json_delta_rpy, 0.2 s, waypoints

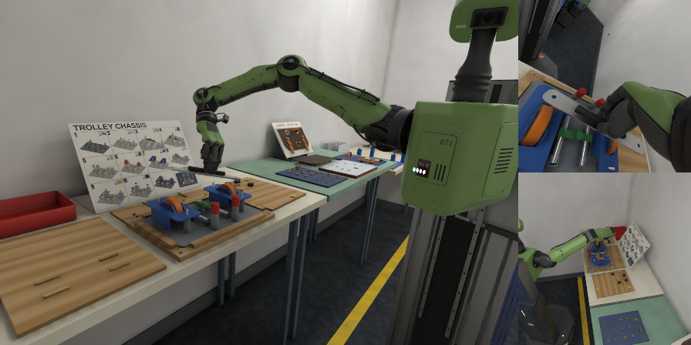R 498 -434 167, 24 3 -97, -7 100 1, 8, tips 15 35 124, 24 58 126, 7 59 125, -10 43 57. Base. Camera 752 357 383, -46 -85 -26, -89 46 6

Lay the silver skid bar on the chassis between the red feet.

{"arm": {"position": {"x": -16.1, "y": 21.8, "z": -16.2}, "rotation": {"roll": -0.7, "pitch": 7.8, "yaw": 9.0}, "grip": 0.00, "thumb": {"thumb_x": 3.8, "thumb_y": 27.8, "thumb_z": -12.0}, "index": {"index_x": -2.7, "index_y": -14.1, "index_z": -5.4}, "middle": {"middle_x": -1.7, "middle_y": -11.2, "middle_z": -5.3}, "ring": {"ring_x": 0.0, "ring_y": -0.4, "ring_z": 0.3}}}
